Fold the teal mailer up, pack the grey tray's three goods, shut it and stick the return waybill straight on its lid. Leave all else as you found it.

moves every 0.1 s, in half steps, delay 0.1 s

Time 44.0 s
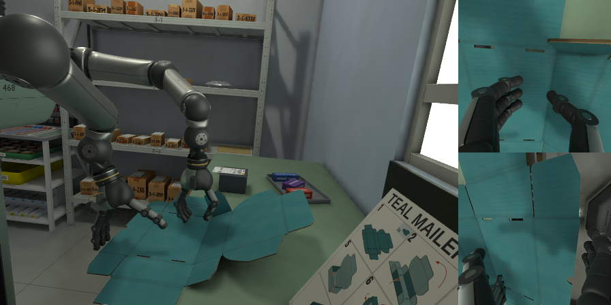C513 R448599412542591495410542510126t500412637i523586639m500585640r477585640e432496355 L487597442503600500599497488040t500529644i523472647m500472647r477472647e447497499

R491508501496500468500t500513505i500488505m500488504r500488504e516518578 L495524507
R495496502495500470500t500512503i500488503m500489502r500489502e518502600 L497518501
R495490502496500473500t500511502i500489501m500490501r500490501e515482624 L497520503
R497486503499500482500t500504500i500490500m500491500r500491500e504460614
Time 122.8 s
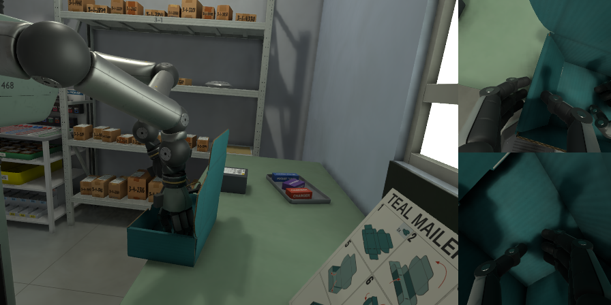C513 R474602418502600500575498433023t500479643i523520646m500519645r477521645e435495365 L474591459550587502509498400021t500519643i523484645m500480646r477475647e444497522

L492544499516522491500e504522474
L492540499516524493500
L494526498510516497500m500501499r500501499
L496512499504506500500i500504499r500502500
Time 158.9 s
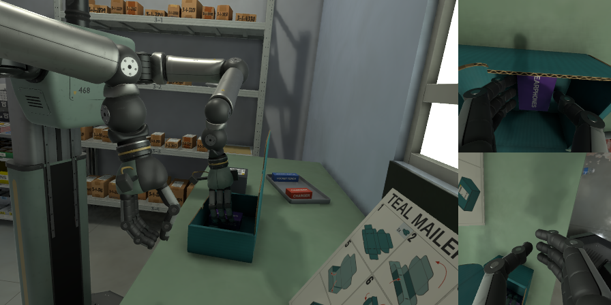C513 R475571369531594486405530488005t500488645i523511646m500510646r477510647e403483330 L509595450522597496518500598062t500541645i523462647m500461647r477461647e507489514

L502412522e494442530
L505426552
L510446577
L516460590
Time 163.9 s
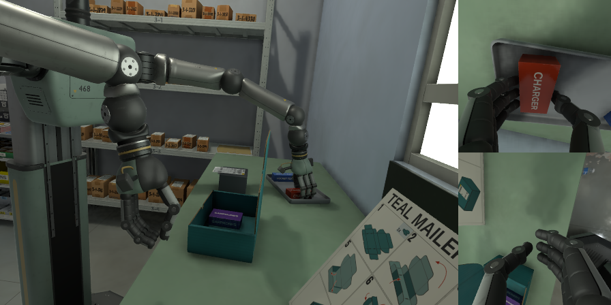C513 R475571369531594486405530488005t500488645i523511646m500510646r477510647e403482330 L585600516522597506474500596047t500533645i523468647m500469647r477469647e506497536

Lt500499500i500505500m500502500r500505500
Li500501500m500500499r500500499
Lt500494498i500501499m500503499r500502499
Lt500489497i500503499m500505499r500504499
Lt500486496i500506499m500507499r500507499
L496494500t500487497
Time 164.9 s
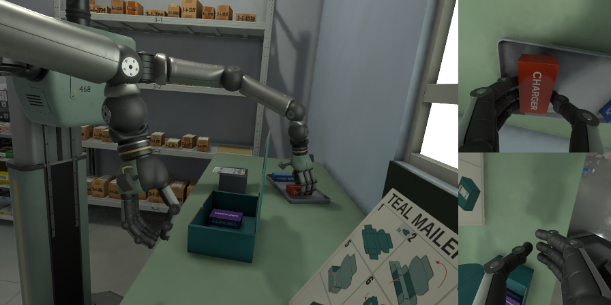C513 R476571369531594485405530488005t500488645i523511646m500510646r477510647e403483330 L585594516522597506474500597042t500531644i523471646m500471647r477471647e505493538

L441426485495506502500
L414456479492508503500
L405466475490510503500
L401470473492512503500
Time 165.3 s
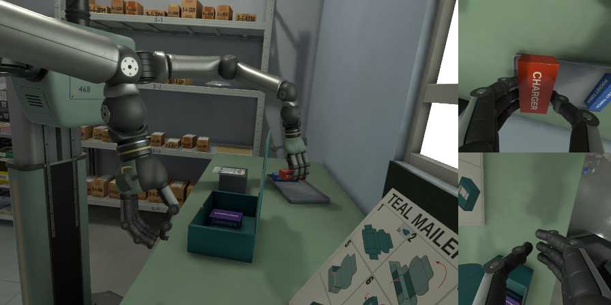C513 R475571369531594486405530488005t500488645i523511646m500510646r477510647e403483330 L573579513521598501477504597042t500531644i523471646m500471647r477471647e500483552

L401476473491514505500e470492553
L402480471490514504500e470494548
L402484471490514503500e472502543
L400488469490516503500e474504537
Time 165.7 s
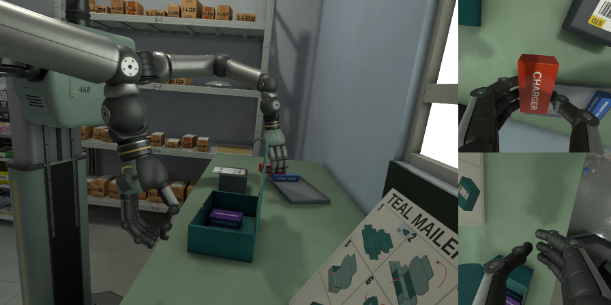C513 R475571369531594486405530488005t500488645i523511646m500510646r477510647e403483330 L552574507519598493487510599042t500531644i523471646m500471647r477471647e493481566

L401494463493518501500
L404500455496520499500
L413506444501520496500
L424510431508518497500
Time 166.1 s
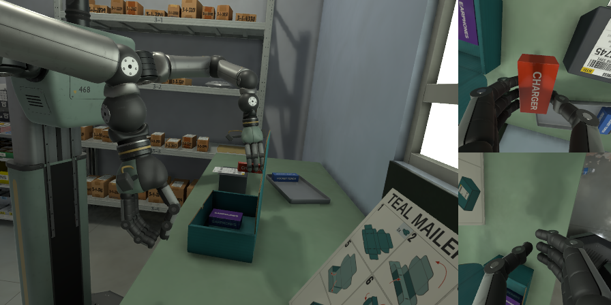C513 R475571369531594485405530488005t500488645i523511646m500510646r477510647e403483330 L530573498518597485500515599042t500531644i523471646m500471647r477471647e488482573

L438508417511516494500e553476409
L448504408513514494500
L456496405513512494500
L464494402513510494500
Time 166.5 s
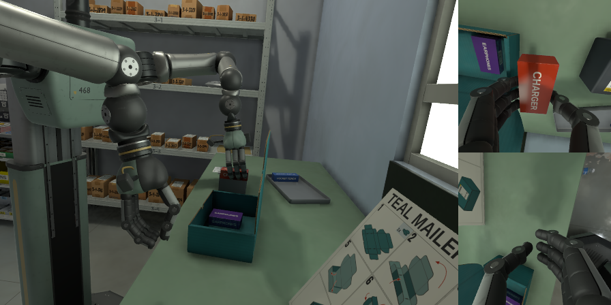C513 R476571369531594485405529488005t500488645i523511646m500510646r477510647e403483330 L517575481520597491513507599042t500531644i523471646m500471647r477471647e498478556

L482498400
L497502400e519494387
L506504399e511498392
L508504400
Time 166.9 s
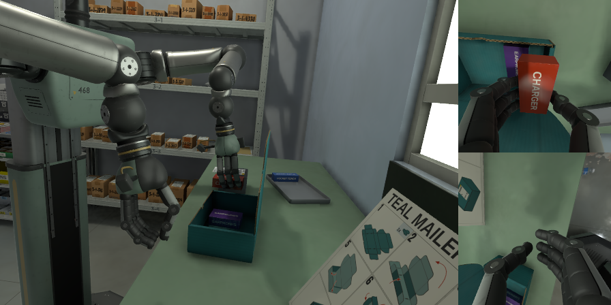C513 R475571369531594486405530488005t500488645i523511646m500510646r477510647e403483330 L513575459522597496518500598042t500531644i523471646m500471647r477471647e505475528

L508506400
L506504405
L501500442
L500498483
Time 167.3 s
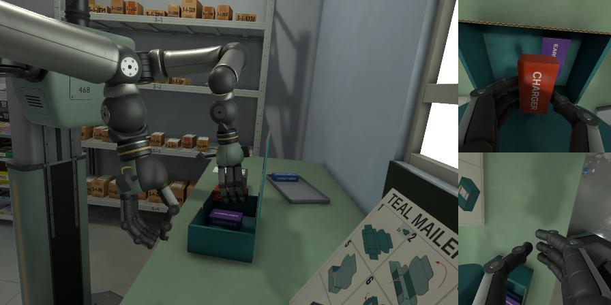C513 R475571369531594486405530488005t500488645i523511646m500510646r477510647e403483330 L515576436522597496517500598042t500531644i523471646m500471647r477471647e505477506

hold
hold
hold
hold
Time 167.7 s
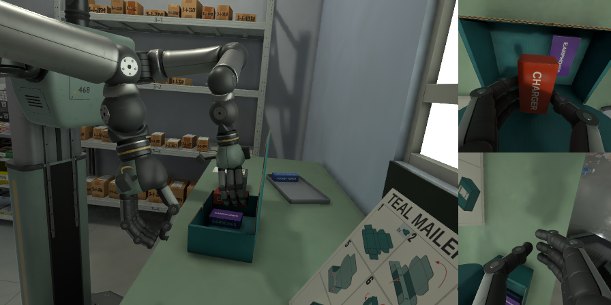C513 R475571369531594486405530488005t500488645i523511646m500510646r477510647e403483330 L515576434522597496518500598042t500531644i523471647m500471647r477471647e505477504

L499498504
hold
hold
hold
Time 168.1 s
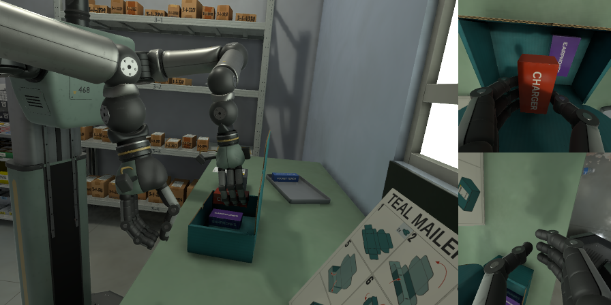C513 R475571369531594486405530488005t500488645i523511646m500510646r477510647e403483330 L515576434522597495518501598042t500531644i523471647m500471647r477471647e505477504

L510534502
L518568499502500501500e502538479
L520576499
L516564498
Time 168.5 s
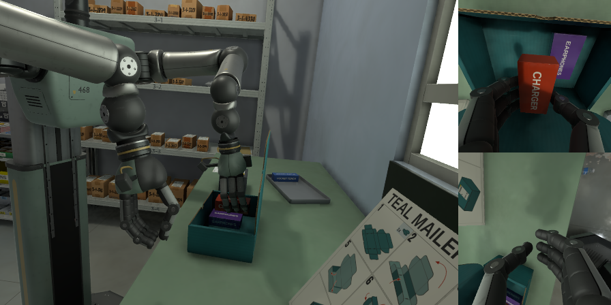C513 R475571369531594486405530488005t500488645i523511646m500510646r477510647e403483330 L517584434522597496518500598042t500531644i523471647m500471647r477471647e505482503

L511552500
L511544500
L508534501
L504524500
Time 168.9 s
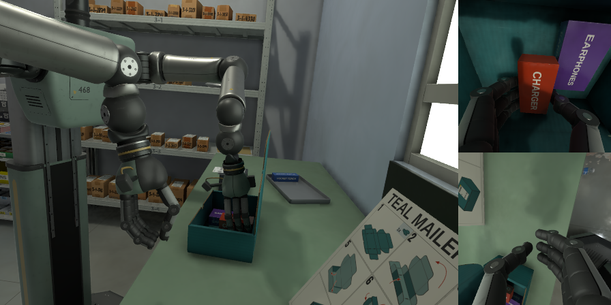C513 R475571369531594486405530488005t500488645i523511646m500510646r477510647e403483330 L521597433522597497518499598042t500531644i523471647m500471647r477471647e506490500

L502512501
L499502502
hold
hold
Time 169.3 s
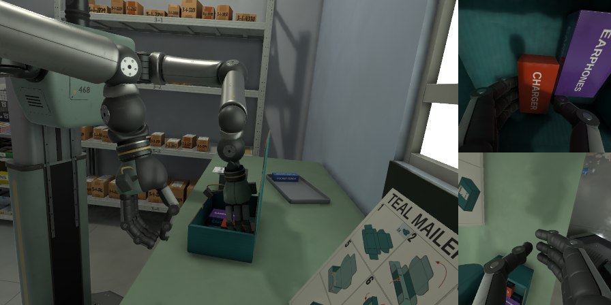C513 R475571369531594486405530488005t500488645i523511646m500510646r477510647e403483330 L522600433522597496518500598042t500531644i523471646m500471647r477471647e505492499

Lt500492499i500505499m500506499r500505499
Lt500497500i500502500m500502500r500502500
Lt500500499i500499500m500499500r500499500
Lt500500499
Lt500500499i500499500m500499500r500499500
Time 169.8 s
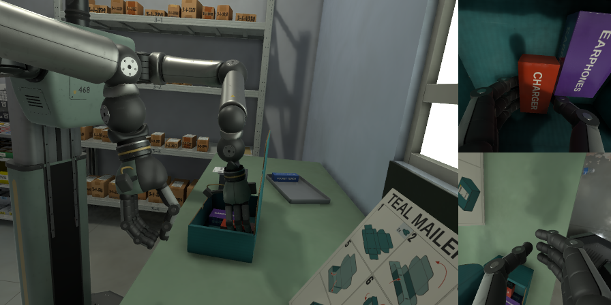C513 R475571369531594486405530488005t500488645i523511646m500510646r477510647e403483330 L521600433522597496518500598044t500532645i523470647m500470647r477470647e505492499

Lt500501500i500499500m500499500r500499500
Lt500503500i500497500m500497500r500497500
hold
hold
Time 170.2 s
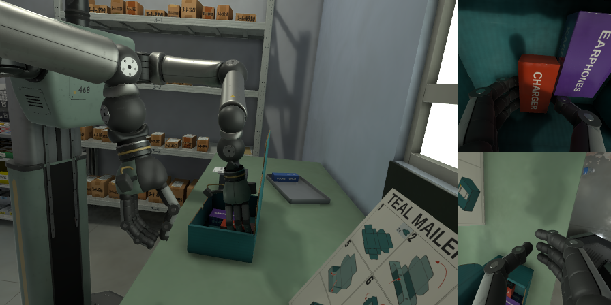C513 R475571369531594486405530488005t500488645i523511646m500510646r477510647e403483330 L521600433522597496518500598048t500534644i523468647m500468647r477468647e505492499

Lm500498500
L499494502i500499500r500499500
L497474503
L492448503e501466509
L482422508e500452511
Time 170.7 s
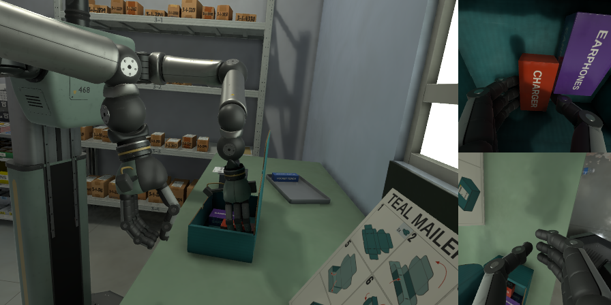C513 R475571369531594486405530488005t500488645i523511646m500510646r477510647e403483330 L521598433522597496518500598052t500535644i523467647m500466647r477467647e506491500

L471410519e500444526
L470424548500502500500
L478448577
L485468597500500500500
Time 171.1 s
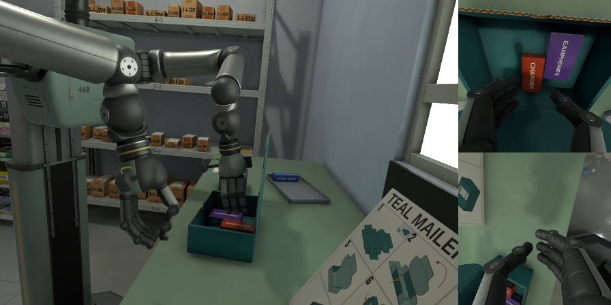C513 R475571369531594486405530488005t500488645i523511646m500510646r477510647e403483330 L516581438523597496518500598052t500535644i523466647m500466647r477466647e506479507

L487478603
L488482605e491486598
L492482607e484486599
L510488599502496501500
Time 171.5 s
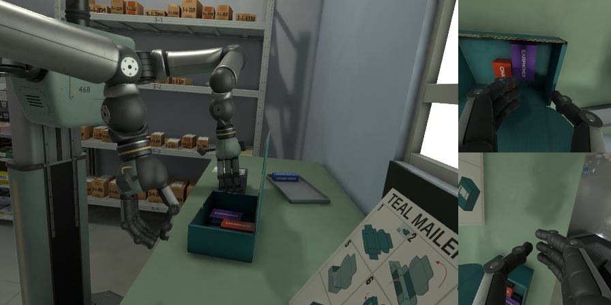C513 R475571369531594486405530488005t500488645i523511646m500510646r477510647e403483330 L513576460523597495518500598052t500535644i523466647m500466647r477466647e505475529

L531496596502494501500
L547502592500492500500
L553502588500492500500
L555502589500490500500e467510571
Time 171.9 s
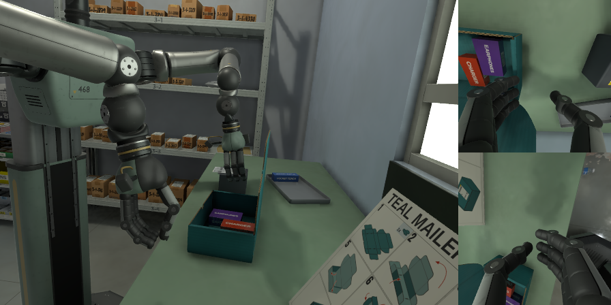C513 R475571369531594486405530488005t500488645i523511646m500510646r477510647e403483330 L519574481523597496515500599052t500535644i523466647m500466647r477466647e500477551

L555502589500490500500e467508560
L554502586501492498500
L556504587501492498500
L555504589500490500500
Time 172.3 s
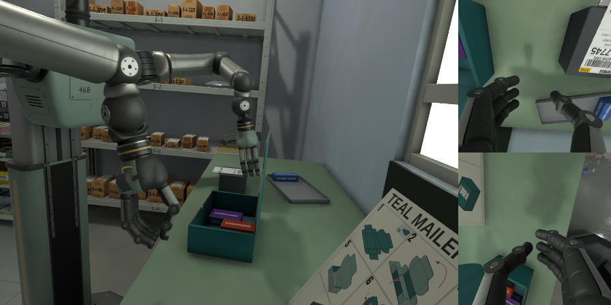C513 R475571369531594486405530488005t500488645i523511646m500510646r477510647e403483330 L531575500523597498508501600052t500535644i523466647m500466647r477466647e492480567

L555504589500490500500
L555502589501492498500e479506526
L555502589503492499500
L554500586501490498500
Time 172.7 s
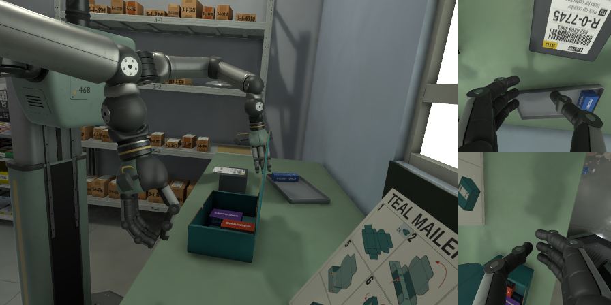C513 R475571369531594486405530488005t500488645i523511646m500510646r477510647e403483330 L544577520522597499501501600052t500535644i523466647m500466647r477466647e485483576

L554502586500490500500
L555502589500492500500
L555502584501492498500
L554502586501490498500
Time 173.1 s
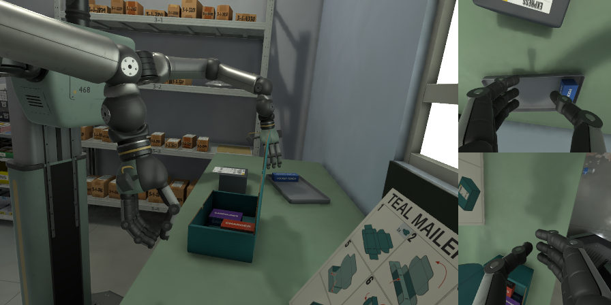C513 R475571369531594486405530488005t500488645i523511646m500510646r477510647e403483330 L556577540522598501495501600052t500535644i523466647m500466647r477466647e482485579

L554502586501490498500
L554502586501492498500
L550502580501492498500
L528500548
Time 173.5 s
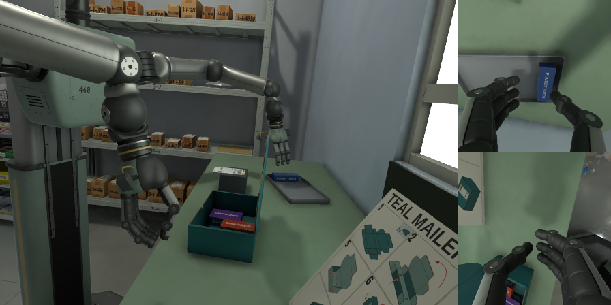C513 R475571369531594485405530488005t500488645i523511646m500510646r477510647e403483330 L569579560522597502488501599052t500535644i523466647m500466647r477466647e484486577

L507498516
hold
hold
hold
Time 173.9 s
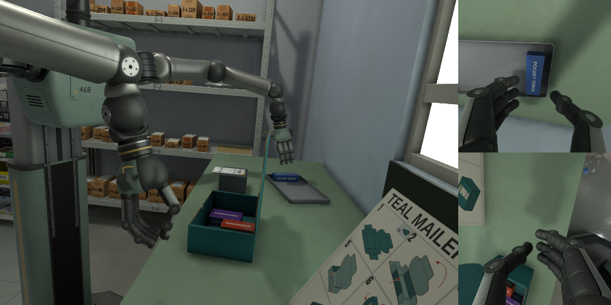C513 R476571369531594485405530488005t500488645i523511646m500510646r477510647e403483330 L573579566523597503486501599052t500535644i523466647m500466647r477466647e486487576

hold
L497498497
hold
L495496496
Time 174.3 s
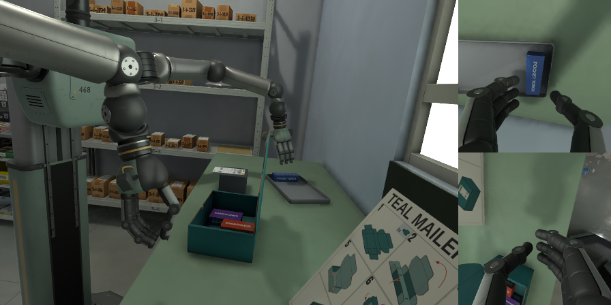C513 R476571369531594485405530488005t500488645i523511646m500510646r477510647e403483330 L573579566523597503486500599052t500535644i523466647m500466647r477466647e486487576

hold
hold
hold
L500532496501500503500
